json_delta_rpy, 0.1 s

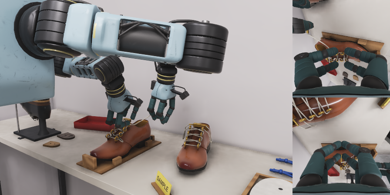R 467 -195 164, 9 23 -97, -100 4 -9, 0, tips 19 -6 131, 19 7 131, -19 9 131, -19 -8 131. L 382 -115 156, 48 15 -86, -87 3 -48, 12, tips 19 14 109, 19 -14 109, -19 -14 109, -19 14 109. Base. Camera -231 -683 396, 77 61 -18, 62 -79 -2

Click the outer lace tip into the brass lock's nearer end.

{"right": {"position": {"x": 1.9, "y": -4.0, "z": 3.7}, "rotation": {"roll": -5.7, "pitch": 0.4, "yaw": 1.2}}}
